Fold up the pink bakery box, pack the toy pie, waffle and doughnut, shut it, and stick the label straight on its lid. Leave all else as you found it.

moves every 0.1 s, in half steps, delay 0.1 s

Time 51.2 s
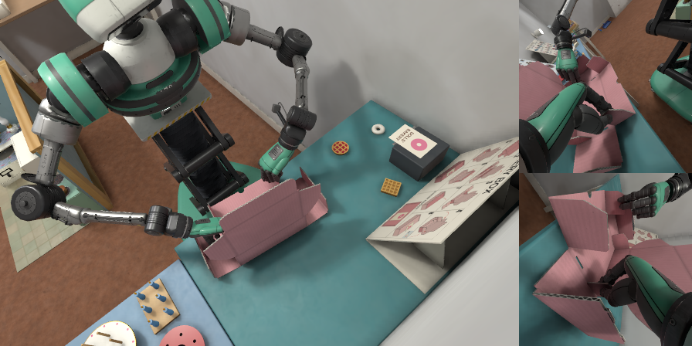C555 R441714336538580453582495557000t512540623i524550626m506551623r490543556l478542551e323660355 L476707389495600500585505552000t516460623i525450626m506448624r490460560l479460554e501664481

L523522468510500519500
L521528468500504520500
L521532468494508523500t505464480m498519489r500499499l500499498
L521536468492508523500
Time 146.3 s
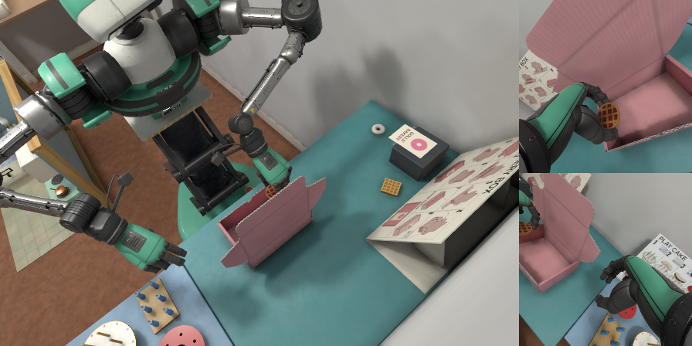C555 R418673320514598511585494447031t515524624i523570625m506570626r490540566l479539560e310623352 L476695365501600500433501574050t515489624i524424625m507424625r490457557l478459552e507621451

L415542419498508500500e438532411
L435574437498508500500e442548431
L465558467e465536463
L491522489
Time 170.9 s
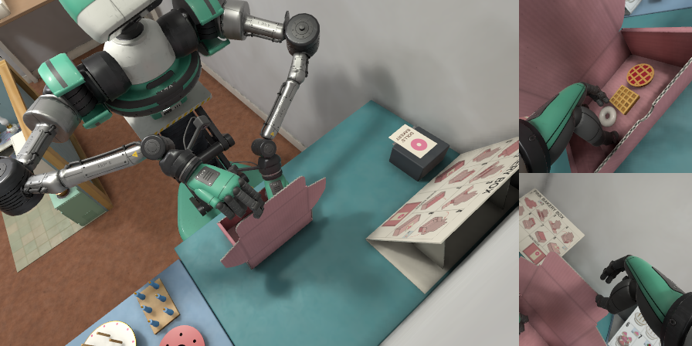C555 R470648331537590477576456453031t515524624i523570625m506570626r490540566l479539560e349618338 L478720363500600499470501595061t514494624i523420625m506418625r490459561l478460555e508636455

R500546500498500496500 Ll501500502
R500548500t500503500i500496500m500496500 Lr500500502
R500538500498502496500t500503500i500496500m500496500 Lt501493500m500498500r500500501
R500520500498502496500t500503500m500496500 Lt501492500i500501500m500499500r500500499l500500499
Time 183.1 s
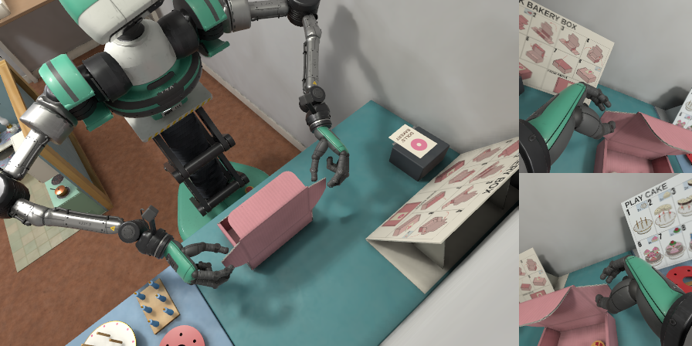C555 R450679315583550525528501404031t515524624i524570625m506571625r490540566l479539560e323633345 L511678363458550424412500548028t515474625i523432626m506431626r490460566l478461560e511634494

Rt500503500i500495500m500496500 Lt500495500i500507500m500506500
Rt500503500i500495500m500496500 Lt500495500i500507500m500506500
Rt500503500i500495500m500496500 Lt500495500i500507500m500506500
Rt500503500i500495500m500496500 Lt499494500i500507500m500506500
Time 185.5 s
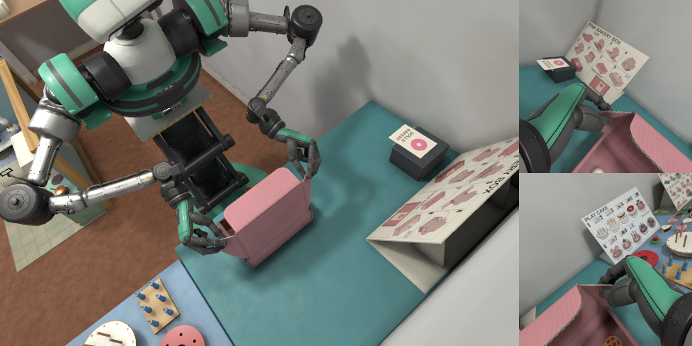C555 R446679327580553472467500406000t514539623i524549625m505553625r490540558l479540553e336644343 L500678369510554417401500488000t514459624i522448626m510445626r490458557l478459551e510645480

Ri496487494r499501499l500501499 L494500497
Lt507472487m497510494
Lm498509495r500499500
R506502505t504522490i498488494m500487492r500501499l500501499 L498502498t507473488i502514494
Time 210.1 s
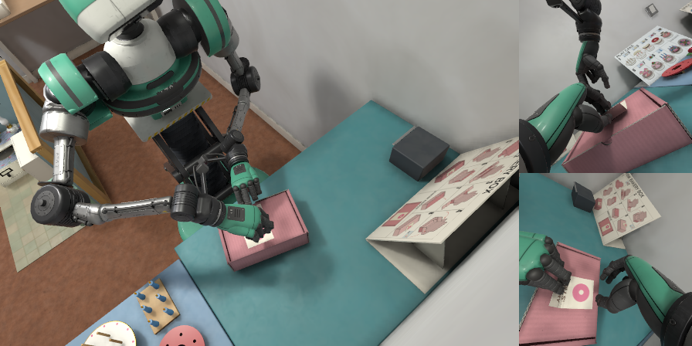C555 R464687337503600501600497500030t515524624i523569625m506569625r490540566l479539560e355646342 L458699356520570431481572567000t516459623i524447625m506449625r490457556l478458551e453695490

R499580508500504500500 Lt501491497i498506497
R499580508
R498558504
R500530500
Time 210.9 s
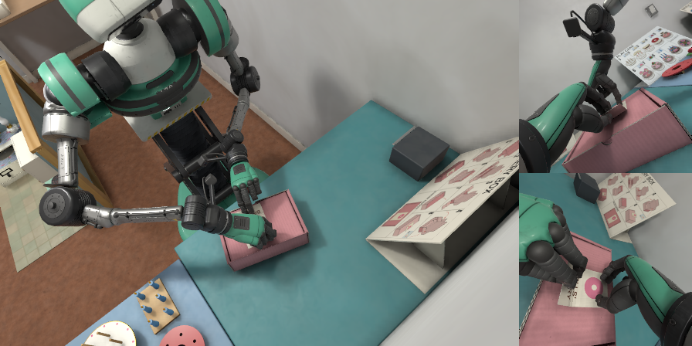C555 R464702338504600501600497498030t515524624i523569625m506569625r490540566l479539560e355653344 L457699357520569431482572567000t515459624i523448624m506449625r490457556l478458551e453695490

R498510502 Lt500497499i500501499m500502499
R498510502500500500500 Lt500501500i500499500m500499500
Lt500501500i500499500m500499500
R500510500t501500501 Lt500502500i500498500m500498500
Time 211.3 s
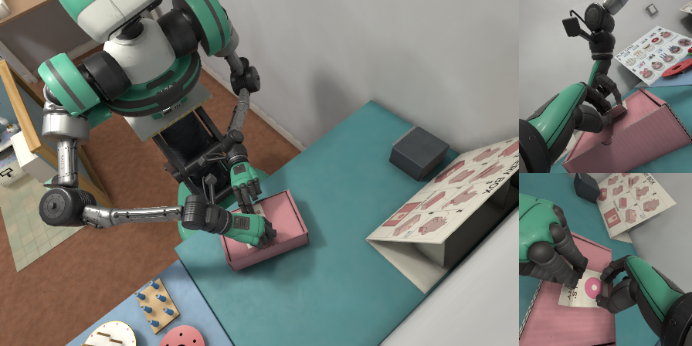C555 R464702339503600501600497498030t514524624i523569625m506569625r490540566l479539560e355653344 L458699357520570431481572567000t515460624i523447624m506448625r490457556l478458551e453695490

Lt500503500i500497500m500497500
Lt500507500i500494500m500492500r500501501l500501501
Lt500511500i500491500m500490500r500501502
Lt500512500i500493500r500502506l500501504
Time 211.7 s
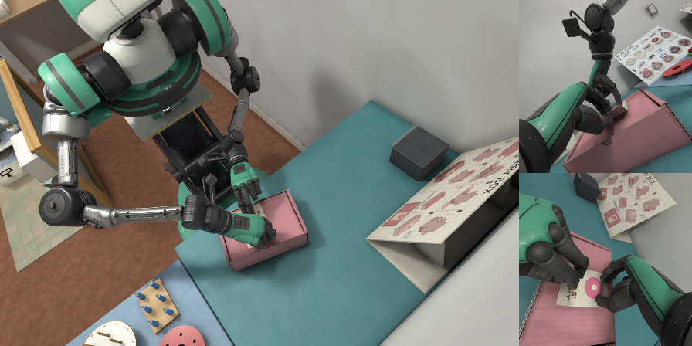C555 R464702338503600501600497498030t515525625i523569625m506569625r490540566l479539560e355652344 L458699357520570431481572567005t515463624i523444625m506444625r490457556l478458551e453695490

Lt499510500i500495501m500495500r500501504l501501503
Lr500503504l501501506
Lt499500501r500502503
Lt500496501r500501503l500501504
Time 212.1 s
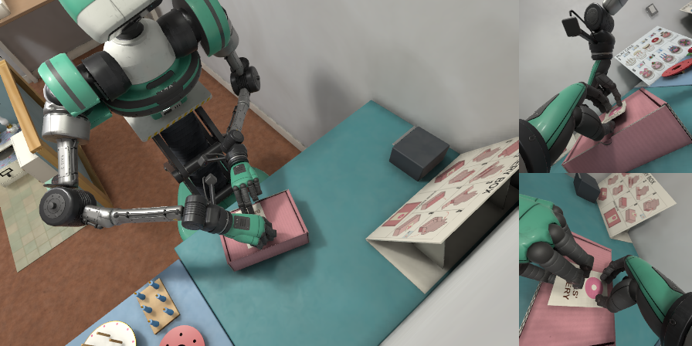C555 R464702338503600501600497498030t515524625i523569625m506569625r490540566l479539560e355652344 L458699357520570431481572567025t515476624i523436625m506436625r490460561l479460555e453695490

Lt500495500l500500502
Lr500500502
Lt500498500r500499502
hold
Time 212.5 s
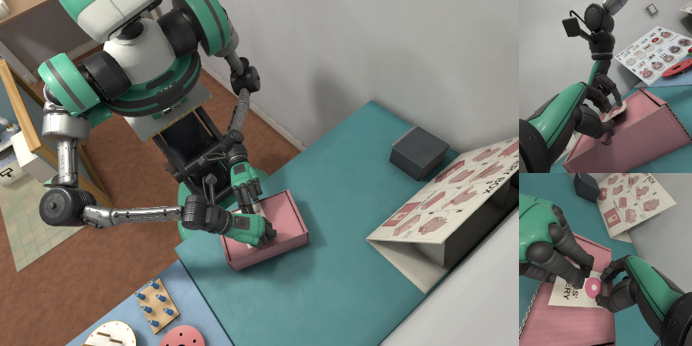C555 R464702338503600501600497498030t515524625i523569625m506569625r490540566l479539560e355652344 L458699357520570431481572567021t515471624i523436625m506436625r490461564l479461559e453695490

L502502498
hold
hold
hold
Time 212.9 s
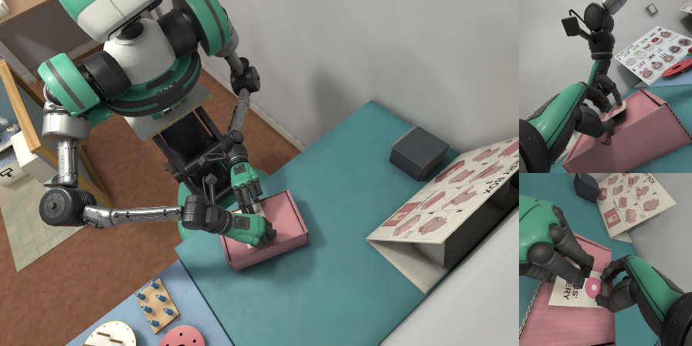C555 R464702338503600501600497498030t515524625i523569625m506569625r490540566l479539560e355652344 L458699356520570431481572567020t515471624i523436625m506436625r490460566l479461559e453695490

L498498504
Rt501500500 L497496512
L496498518
L496500522
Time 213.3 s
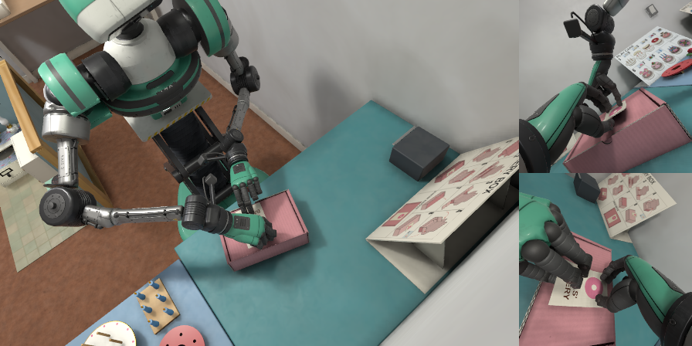C555 R464702338503600501600497498030t515524625i523569625m506569625r490540566l479539560e355652344 L457699358520570431481572567020t515471624i523436625m506436625r490460566l479461559e453695491

L494500525
L492500529
L491502535
L491508539e491490541
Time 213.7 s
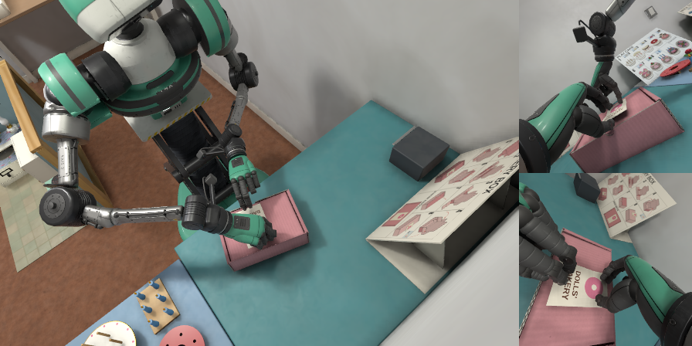C555 R464702338503600501600497498030t515524624i523569625m506569625r490540566l479539560e355653344 L456699363520569431481572567020t515471624i523436625m506436625r490460566l479461559e451694497

L493532539
Rt500499500 L495558535
L496562518
R498510504 L498548502
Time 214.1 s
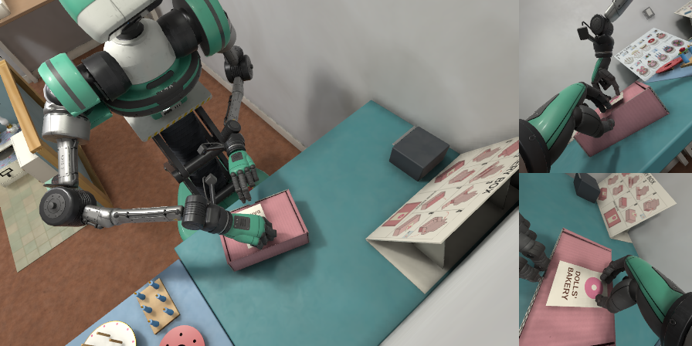C555 R464702338503600501600497498030t515524624i523569625m506569625r490540566l479539560e355653344 L454705372520569431481572567020t515471624i523436625m506436625r490460566l479461559e445692506

R495510514 L502526496
R490510529
R484510545t503499500e480500500
R480510554t505498501
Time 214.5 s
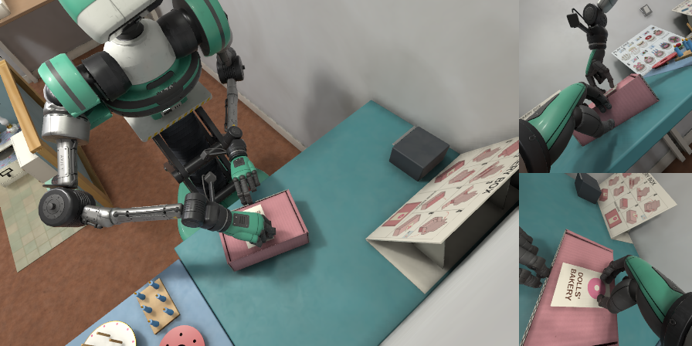C555 R463702341503600501600497498028t512526624i523569625m506569625r490540566l479539560e354653344 L454712372520569431481572567020t515471624i523436625m506436625r490460566l479461559e438692506

R479512558
R481510558t506496502 L500500500
R482510552t505495501
R484508544t504495501
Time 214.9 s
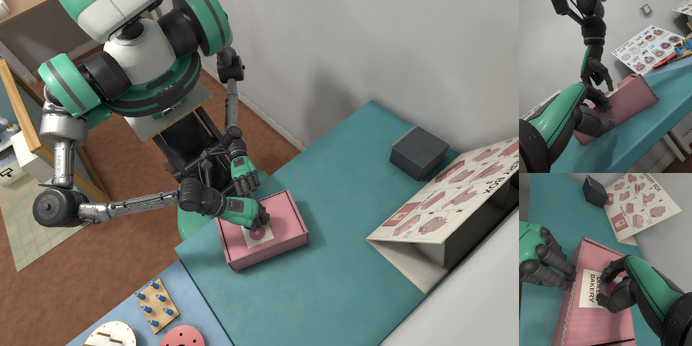C555 R459703352504600501600496498028t514527624i523569625m506569625r490540566l479539560e350653344 L454712372520569431481572567020t515471624i523436625m506436625r490460566l479461559e439692506

R488508527t504495501
Rt503495501
hold
Rt502495501
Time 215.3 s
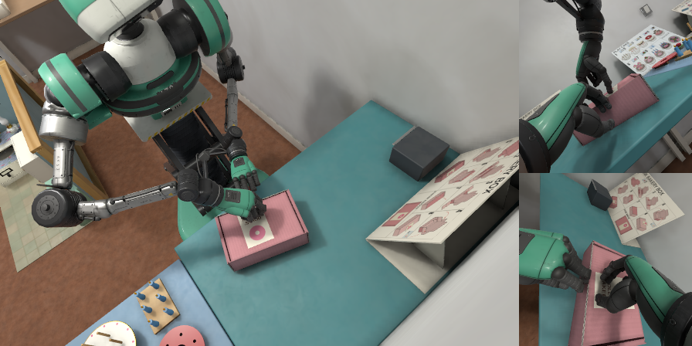C555 R457703358504600501600496498029t516525624i523569625m506569625r490540566l479539560e348654345 L454712372520570431481572567020t515471624i523436625m506436625r490460566l479461559e439692506

R496502502t502491501i500504500m500504500 L502494504t500503500i500497500m500497500
R488468497500506500500t501484501i500509500m500509500 L514460521500502500500t500508500i500492500m500492500
R473432490502512496500t500483500i500509500m500509500 L527426538502504502500t500514500i500486500m500487500
R446430476501526490500t498494499 L552422528510512505500t500512500i500488500m500488500
R421452464503538486500t498502499 L577436508521520506500
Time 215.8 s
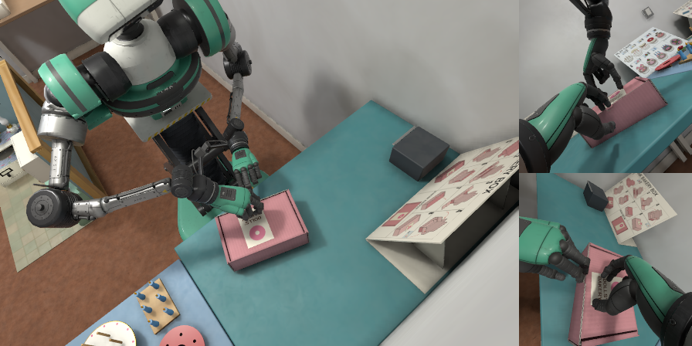C555 R455696357505600501600495494050t517512625i523577625m506577625r490540566l479539560e345652344 L457704376519570431482571568035t515478625i523428626m506428625r490460566l479461559e449689511

R412470457503542484500 L592450490527524506500
R412474457503540486500t499503500 L595458482527524508500
R419476463503536488500 L589466483525522508500
R429480470503532488500 L579468485523520508500
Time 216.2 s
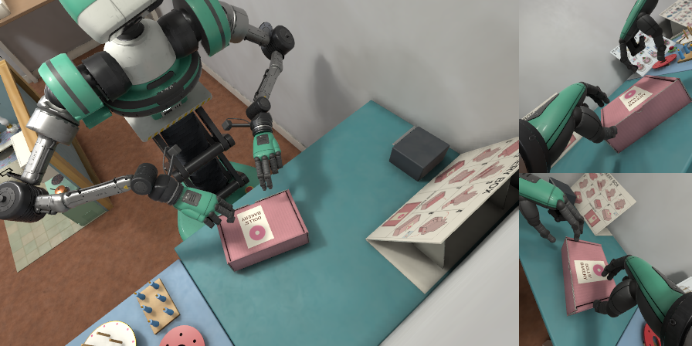C555 R438687348516599500593485466051t516513624i523579625m506579625r490540566l479539560e322645348 L474693376505581442491558581050t515485625i523421626m506421625r490460566l479460559e490669506

R435482471503530488500 L575472486521518508500
R439482471503528490500 L573472486521518506500
R440482473501528490500 L571474486519516506500
R442482473501528490500 L569474484519516506500e517476466
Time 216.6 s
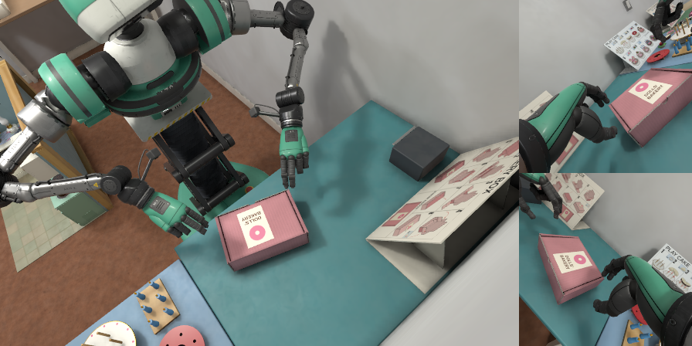C555 R424683342525597497581478445050t515514624i523579625m506579625r490540566l479539560e307635355 L490688374494590456500544590050t515485625i523421625m506421625r490460566l479460559e506648500

R456486482501520494500 L577470482521520508500e510500453
R481494492 L589464479525524510500e510506429
R496500496500502500500 L571468484521522508500
L531486491
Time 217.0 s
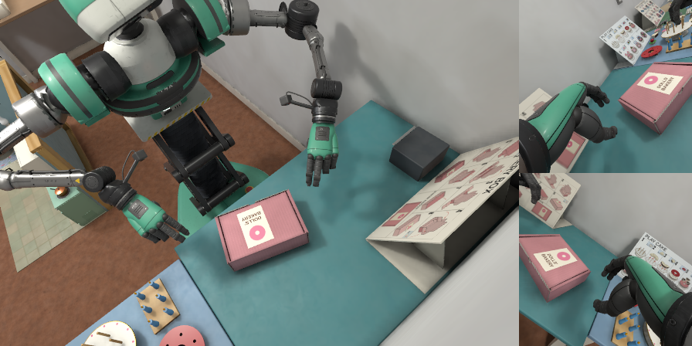C555 R415680338529595494571474434050t515514624i523579625m506579625r490540566l479539560e299626361 L508681371483595473511529595050t515485625i523421625m506421625r490460566l479460559e509645489

hold
hold
R500498502
hold
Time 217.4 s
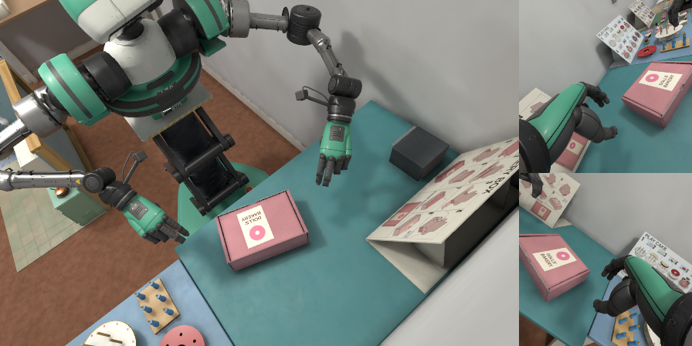C555 R415680337529595494571474434050t515514624i523579625m506579625r490540566l479539560e299626361 L511679370480596478516525595050t515485625i523421625m506421625r490460566l479460559e509645485

hold
hold
L498500502
hold
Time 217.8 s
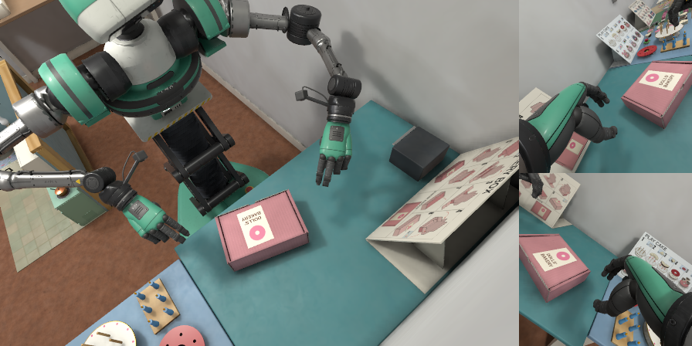C555 R415680337529595494571474434050t515514624i523579625m506579625r490540566l479539560e299626361 L511680370481596478516525595050t515485625i523421625m506421625r490460566l479460559e509645485

hold
hold
hold
hold
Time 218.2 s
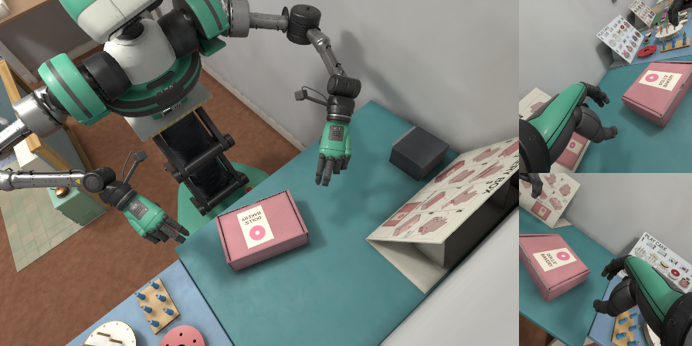C555 R415680337529595494571474434050t515514624i523579625m506579625r490540566l479539560e299626361 L511680370481596478516525595050t515485625i523421625m506421625r490460566l479460559e509645485

hold
hold
hold
hold
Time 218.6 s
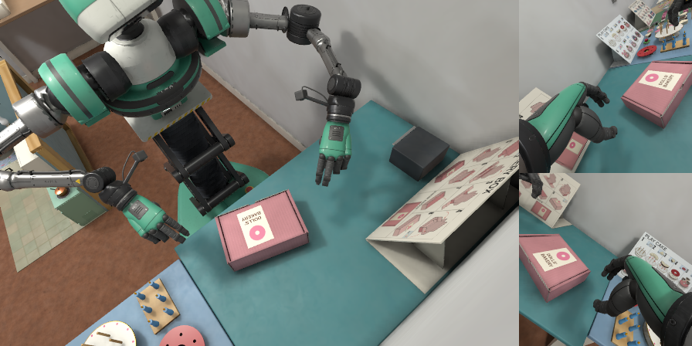C555 R415680337529595494571474434050t515514624i523579625m506579625r490540566l479539560e299626361 L511680370481596478516525595050t515485625i523421625m506421625r490460566l479460559e509645485

hold
hold
hold
hold
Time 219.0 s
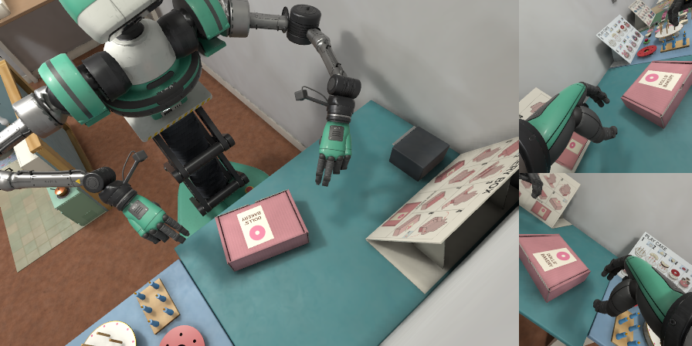C555 R415680337529595494571474434050t515514624i523579625m506579625r490540566l479539560e299626361 L511680370481596478516525595050t515485625i523421625m506421625r490460566l479460559e509645485

done
